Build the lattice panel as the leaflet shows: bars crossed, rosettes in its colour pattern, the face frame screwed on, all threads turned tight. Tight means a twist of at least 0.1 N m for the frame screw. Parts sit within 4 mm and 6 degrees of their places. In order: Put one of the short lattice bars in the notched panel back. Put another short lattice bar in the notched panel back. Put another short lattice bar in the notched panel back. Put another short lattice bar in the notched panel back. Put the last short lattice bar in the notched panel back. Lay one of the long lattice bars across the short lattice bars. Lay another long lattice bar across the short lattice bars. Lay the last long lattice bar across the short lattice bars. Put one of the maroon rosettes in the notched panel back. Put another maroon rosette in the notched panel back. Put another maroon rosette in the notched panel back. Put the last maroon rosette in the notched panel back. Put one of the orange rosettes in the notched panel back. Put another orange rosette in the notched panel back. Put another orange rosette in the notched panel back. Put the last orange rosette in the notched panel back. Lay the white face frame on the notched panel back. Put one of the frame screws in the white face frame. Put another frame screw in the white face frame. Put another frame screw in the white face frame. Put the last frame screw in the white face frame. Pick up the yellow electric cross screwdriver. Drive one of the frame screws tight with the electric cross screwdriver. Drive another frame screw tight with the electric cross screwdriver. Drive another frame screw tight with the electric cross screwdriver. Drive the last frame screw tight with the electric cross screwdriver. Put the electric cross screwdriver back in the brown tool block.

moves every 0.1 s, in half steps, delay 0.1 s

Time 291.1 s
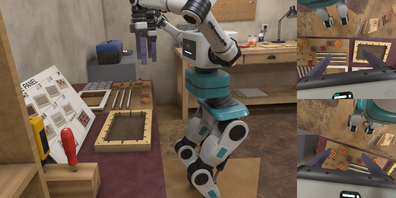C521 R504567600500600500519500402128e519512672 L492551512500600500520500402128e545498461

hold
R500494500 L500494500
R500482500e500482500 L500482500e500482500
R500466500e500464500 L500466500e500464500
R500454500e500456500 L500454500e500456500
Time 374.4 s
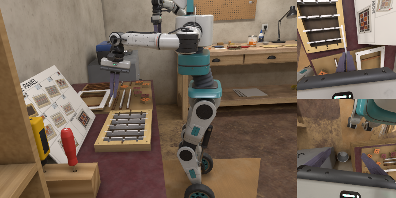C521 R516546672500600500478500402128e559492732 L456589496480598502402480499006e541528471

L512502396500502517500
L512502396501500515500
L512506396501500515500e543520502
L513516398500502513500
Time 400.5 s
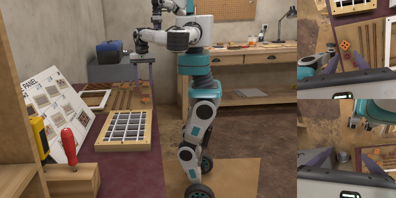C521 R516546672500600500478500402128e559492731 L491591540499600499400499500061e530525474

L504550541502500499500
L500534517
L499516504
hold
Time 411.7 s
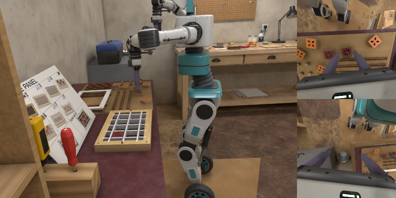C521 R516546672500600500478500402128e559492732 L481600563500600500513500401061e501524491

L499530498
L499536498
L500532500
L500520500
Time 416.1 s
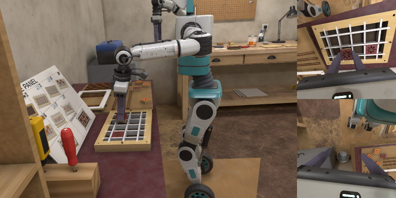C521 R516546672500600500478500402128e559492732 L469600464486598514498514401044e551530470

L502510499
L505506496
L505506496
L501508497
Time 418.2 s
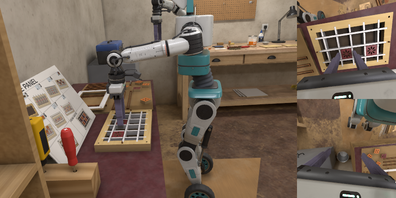C521 R516546672500600500478500402128e559492732 L469606464500600500498500400053e543528471

L505472551
L509464580500498500508
L509460597
L509460603
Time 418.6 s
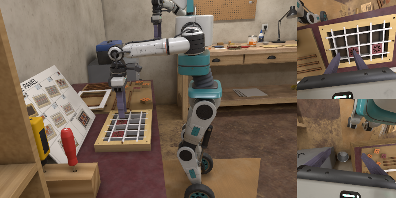C521 R516546671500600500478500402128e559492732 L470600475500600500499500400053e545528471

L510464607502498499500
L511468609
L511474609502498499500
L509478609
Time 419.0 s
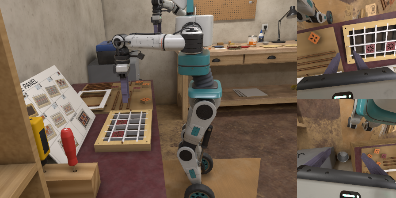C521 R516546672500600500478500402128e559492732 L472592498499600499500499400053e542527471

L509486611502498499500
L509494611
L509500611504498499500
Re501500502 L508502614504496499500e428482530
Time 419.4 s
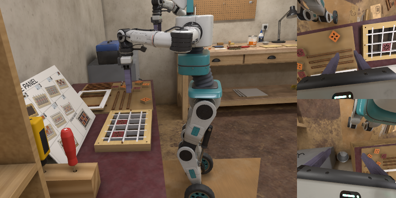C521 R516546672500600500478500402128e559492731 L474589525499600499501499400061e528525475

L508500614
L507494610500498500500
L509494611
L508492612502498499500
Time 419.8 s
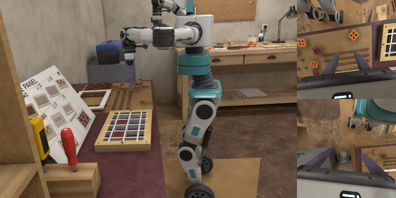C521 R516546672500600500478500402128e559492732 L475588546500600500503500400061e514522482

L508498612e422478572
L507506610502498499500
L507526599
L505550587502498499500
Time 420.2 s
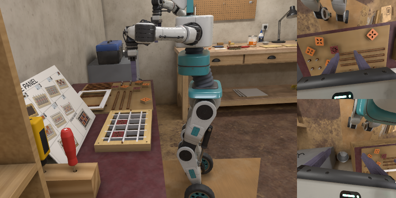C521 R516546672500600500478500402128e559492731 L477588570500600500505500400061e496518498

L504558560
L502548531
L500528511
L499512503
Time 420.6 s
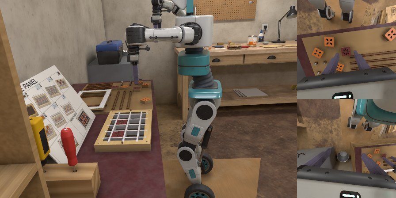C521 R516546672500600500478500402128e559492731 L478599584501600500506500400061e487522511

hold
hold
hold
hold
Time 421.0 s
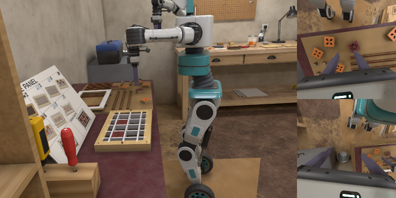C521 R516546672500600500478500402128e559492731 L477600584500600500505500400061e487523510

hold
L502500495498494501497
L506500492498488501500
L509500484500480500500
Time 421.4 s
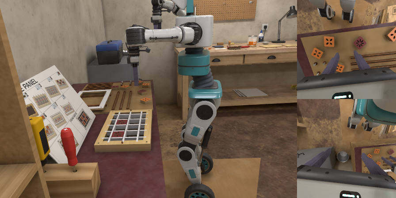C521 R516546672500600500478500402128e559492731 L478600584500600500507500400061e487523510

L512500479500472500500
L513500476500468500500
L513500476500468500500
L513500476500468500500
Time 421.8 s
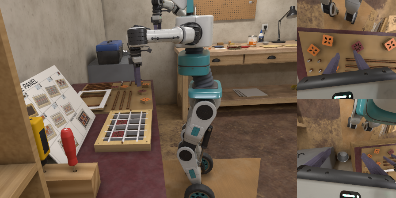C521 R516546671500600500478500402128e559492731 L480600580500600500526500403058e489523506

L515500476500468500500e517494475
L515500476500468500500
L513500476500468500500
L510500481499476498500
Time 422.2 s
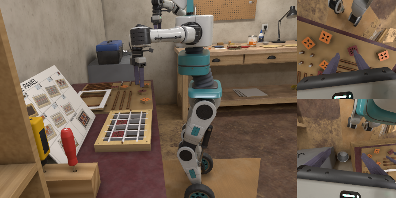C521 R516546672500600500478500402128e559492732 L483600575500600500549501413058e493522501

L507500489499486498500
L502500495500492500500
hold
hold
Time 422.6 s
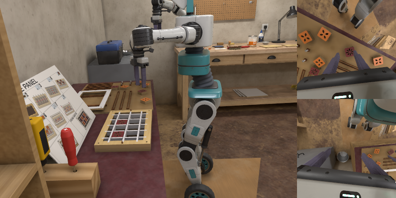C521 R516546672500600500478500402128e559492732 L485600572500600500560500420058e495523498

L499516503500504500500
L499532503
L500536500
L500530500500502500500
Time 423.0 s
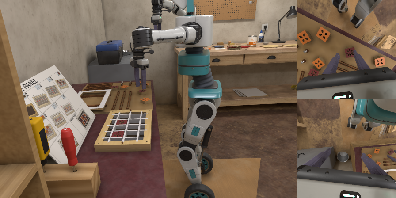C521 R516546672500600500478500402128e559492732 L485605572500600500559500419058e494525499

L500518500
hold
L500508500500500500460
L500508500500500500460
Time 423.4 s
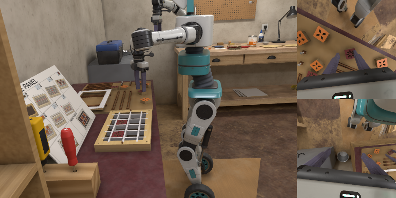C521 R516546672500600500478500402128e559492732 L485607572500600500558500419058e494526499

L500508500503500501460
L500508500503500501500
L499508503503500501460
L499508498500500500479
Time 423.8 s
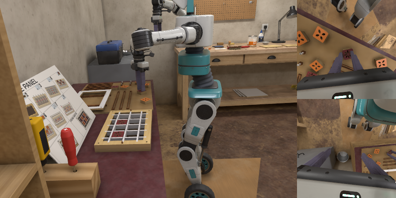C521 R516546671500600500478500402128e559492732 L485607572500600500558500419021e494526499

hold
hold
hold
hold
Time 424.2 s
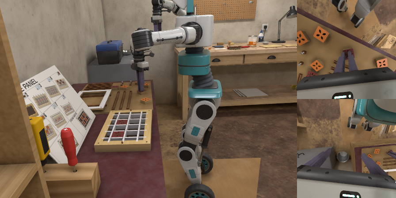C521 R516546672500600500478500402128e559492732 L485607572500600500558500419003e494526499

L500502500
L500492500
L499478498
L499466492
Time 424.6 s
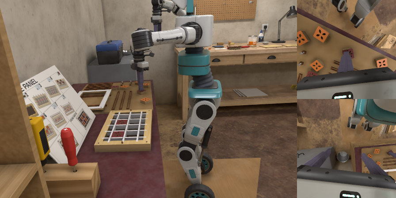C521 R516546672500600500478500402128e559492732 L485606572500600500558500419000e494526499

L499464473
L497462444500504500500
L497462420501508502500
L496464406501510504500
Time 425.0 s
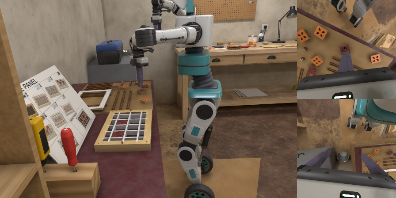C521 R516546672500600500478500402128e559492732 L484598566500600500557500418000e500523493

L497466401501512504500
L496468398501514504500
L496472398499516504500
L493478396500518506500
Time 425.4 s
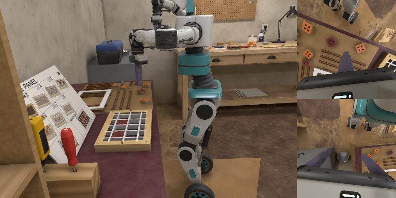C521 R516546672500600500478500402128e559492732 L484591545497600502550504413000e522524477

L495484396500518506500
L495492396499520504500e594524484
L496498393499520504500
L494504394500520506500
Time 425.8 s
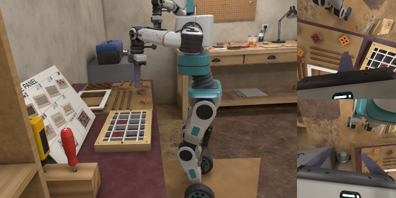C521 R516546672500600500478500402128e559492732 L483587519492600505535507407000e549530470

L496504393500520506500
L496502393500520506500
L495498396502520506500e544516504
L495496396501520504500e527514503
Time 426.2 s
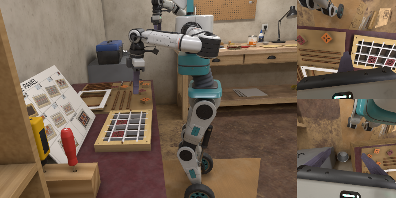C521 R516546672500600500478500402128e559492732 L482587499489599507523510403000e560532471

L495494396499518504500e518508502
L496496393499516504500e509502501
L497502395501516504500e496500499
L495510396501516504500e491498499
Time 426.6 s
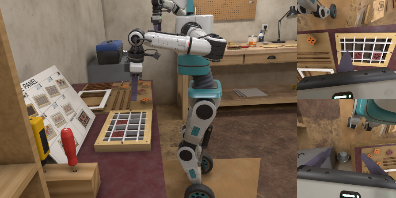C521 R516546672500600500478500402128e559492732 L482587476487599511509512401000e564534471

L496528404501514502500e482496498
L497550418501512502500e480500498
L496558442e485500499
L497548467
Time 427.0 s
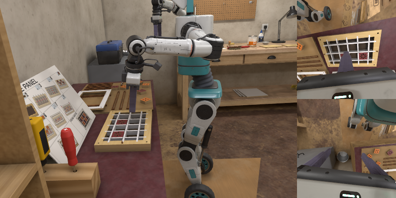C521 R516546672500600500478500402128e559492732 L482593455487598515499515401000e561534471

L498530488
L497512499
L498504501498502501500
hold
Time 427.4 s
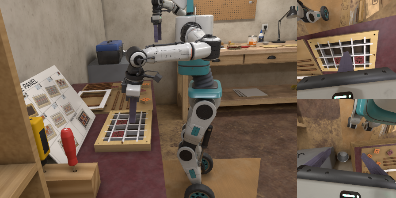C521 R516546672500600500478500402128e559492732 L482600451486598515498514401000e560533471

hold
L502494516500500500540
L502488535500500500540
L502484565499506498540
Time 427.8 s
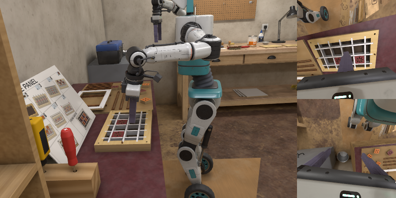C521 R516546671500600500478500402128e559492732 L482599453486598514497514401000e561534471

L503484592497512499540
L503484605497516499540e513502502
L504484609497518497535e504502501
L505486611499522496500e491498499
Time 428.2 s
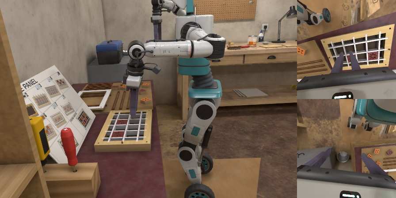C521 R516546672500600500478500402128e559492732 L482596470488598513490512401035e564533471

L505488611499526496500e482496498
L505486611497526497500e470498498
L505486611497526497500
L504488609497528497500
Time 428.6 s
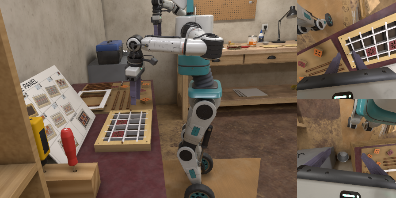C521 R516546672500600500478500402128e559492732 L483593494493599511473509404049e561533471

L504488609497530497500
L504488609497530497500
L504488609495528498500
L504488609495528498500
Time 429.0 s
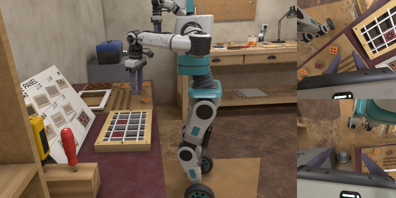C521 R516546672500600500478500402128e559492732 L484590520497600508450505413049e543528471

L504486609496528499500
L504488609497526499500
L504494609497524499500e392470549
L504504609496522499500e391466558
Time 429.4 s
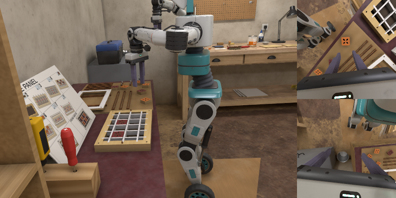C521 R516546672500600500478500402128e559492732 L484588541499600504436503423049e526524476

L505514604496520499500
L505536594497518499500
L504554577498516501500
L503554550
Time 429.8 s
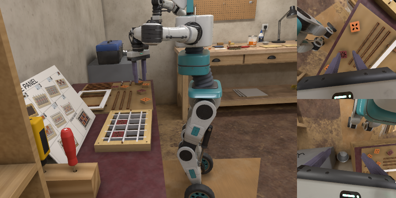C521 R516546672500600500478500402128e559492732 L485593566500600500424500435049e499519494

L500542523
L500522506502500499500
hold
L500500500
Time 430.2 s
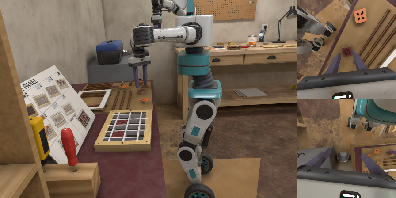C521 R516546671500600500478500402128e559492732 L486600570500600499422500437049e496522497

hold
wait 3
L499500498
hold
hold
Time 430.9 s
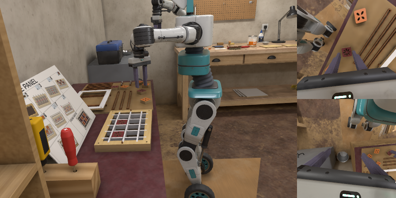C521 R516546672500600500478500402128e559492732 L486600570500600500422500437049e496522497

hold
L498516501
L498530501
L498536501
L500532500
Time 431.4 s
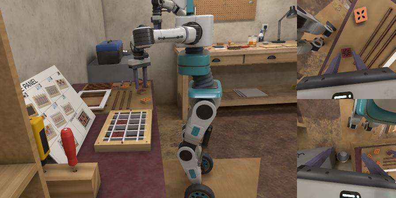C521 R516546672500600500478500402128e559492732 L485603570500600500422500437049e496523497

L500520500
hold
hold
L500500500500500500460
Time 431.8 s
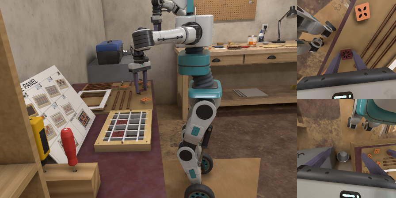C521 R516546672500600500478500402128e559492732 L485608570500600500422500437049e495525498

L500500500500500500460
L500500500500500500460
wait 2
L500500500500500500490
L500498500500500500490
L500488500500500500490
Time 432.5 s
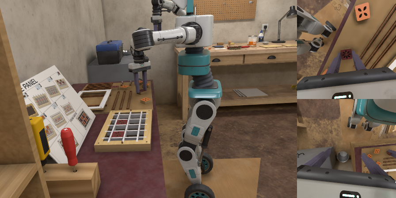C521 R516546672500600500478500402128e559492732 L485608570500600500422500437044e495525498

L501476497
L500468489e512480485
L500464475
L498460446502494499500
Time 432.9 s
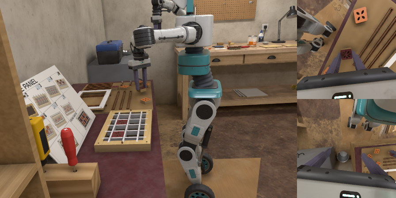C521 R516546672500600500478500402128e559492732 L485602569500600500422500437044e497523496

L497456418502488499500
L497458401504484501500
L498462397504482501500
L498470392504478501500
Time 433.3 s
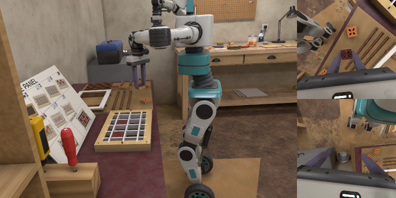C521 R516546671500600500478500402128e559492732 L485593551500600503428502430044e513522482

L497476391502476499500
L497486389504474499500
L497496389504474501500e601528479
L497502389505472502500e595528486
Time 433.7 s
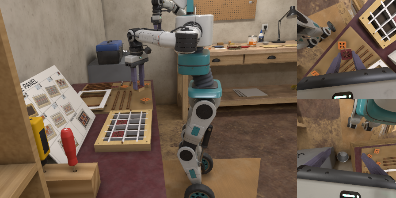C521 R516546672500600500478500402128e559492732 L485589527499600508442506418044e538526472

L497502389503470503500e581528495
L496500387503470501500
L492496388505472502500
L492492388503472503500
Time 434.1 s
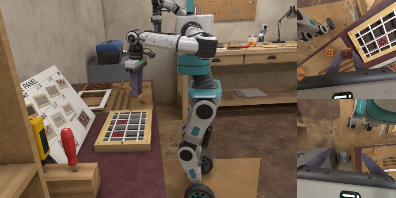C521 R516546671500600500478500402128e559492732 L484589503495599511461509408044e556532470

L492490388503472503500e529510503
L492490388503474503500e518510502
L492492388503476503500e509504501
L491500389501476502500e496498499
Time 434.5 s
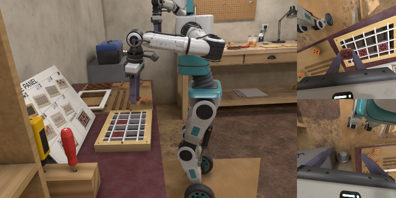C521 R516546672500600500478500402128e559492732 L483587478491599514480512403044e563534471

L491512391501478502500e487498498
L491536401501482502500e485502499
L492558418501486502500e485500499
L495556449499492503500
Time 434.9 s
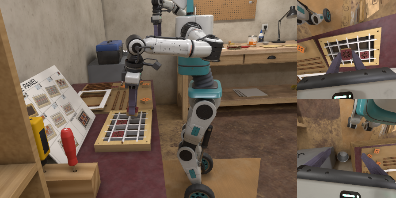C521 R516546672500600500478500402128e559492732 L482592456487598515495515401044e561534471

L498544475496496501500
L497524492
hold
hold
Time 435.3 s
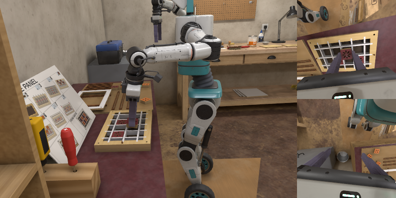C521 R516546672500600500478500402128e559492732 L482600451486598514497513401044e560534471

hold
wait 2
L500504500
L500510500502500499500
L502512499
